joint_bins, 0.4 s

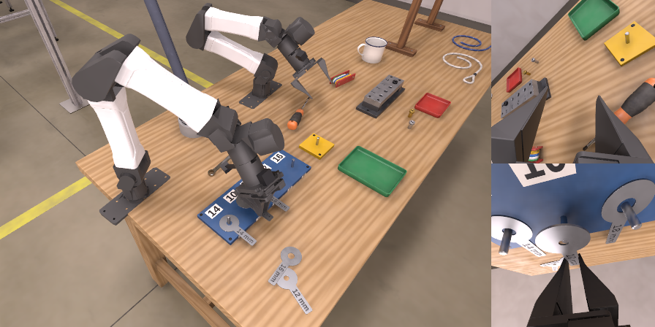R joints 28 0 126 22 109 28, 384 -170 49, 59 -6 -80, 10 99 0, 17. L joints -23 -68 163 34 72 113, 287 298 114, 80 0 -60, -48 -60 -64, 75. Camera 631 -569 706, -41 55 -72, 80 60 0

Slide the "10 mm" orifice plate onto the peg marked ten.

128 133 130 122 128 128 23 128 128 128 128 128 128 255
